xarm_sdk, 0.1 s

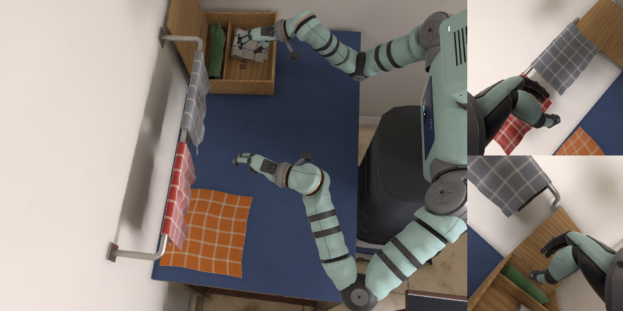R 611 -255 232, 49 0 -87, 87 1 49, 38, tips 13 14 104, 18 64 105, 4 65 105. L 574 145 250, 60 -15 -79, -76 19 -62, 38, tips 12 -14 105, 18 -65 105, 3 -65 105. Base. Camera 453 565 1364, 13 -37 -92, -99 -12 -9
right.set_servo_cartesian([611.0, -254.7, 232.3, 150.6, 0.3, 90.3])
right.set_gripper_position(402)
right.move_thumb(12.7, 13.9, 104.1)
right.move_index(17.8, 64.3, 105.4)
right.move_middle(3.6, 64.9, 105.4)
left.set_servo_cartesian([573.6, 145.4, 249.5, -141.8, 0.3, -104.1])
left.set_gripper_position(401)
left.move_thumb(12.5, -14.2, 104.7)
left.move_index(17.9, -64.9, 105.2)
left.move_middle(3.4, -64.9, 105.3)
base.move(0.0, 0.0, 0.0)

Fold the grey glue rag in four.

right.set_servo_cartesian([612.7, -231.0, 250.4, 142.5, -0.1, 90.8])
right.set_gripper_position(403)
right.move_thumb(12.8, 13.8, 104.1)
left.set_servo_cartesian([583.7, 133.0, 265.8, -134.2, 0.6, -102.0])
left.set_gripper_position(400)
left.move_thumb(12.6, -14.4, 104.7)
